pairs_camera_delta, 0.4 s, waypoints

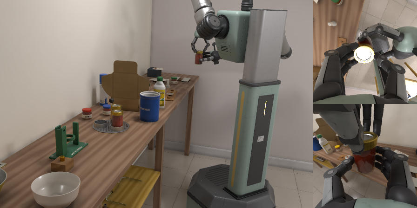R 298 -309 2296, -97 21 -13, -19 -30 93, 47, tips 0 -33 145, 23 31 147, 0 31 147, -23 31 146. L 296 -367 2277, -5 96 28, 100 6 -1, 46, tips 0 30 144, 23 -24 146, 0 -33 147, -23 -24 145. Base. Camera 590, 4 -95 -29

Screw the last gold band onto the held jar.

R: position x=+0 y=+0 z=+0 rotation rx=+0.2 ry=-0.4 rz=+0.0 grip=-14 thumb thumb_x=+0 thumb_y=+32 thumb_z=-12 index index_x=+0 index_y=-16 index_z=-4 middle middle_x=+0 middle_y=-19 middle_z=-5 ring ring_x=+0 ring_y=-19 ring_z=-5 | L: position x=+0 y=+2 z=-1 rotation rx=-1.0 ry=+36.0 rz=+10.3 grip=-14 thumb thumb_x=+0 thumb_y=-30 thumb_z=-11 index index_x=+0 index_y=+12 index_z=-3 middle middle_x=+0 middle_y=+26 middle_z=-8 ring ring_x=+0 ring_y=+13 ring_z=-4 | base forward=+0 left=+0 turn_left=+0.0
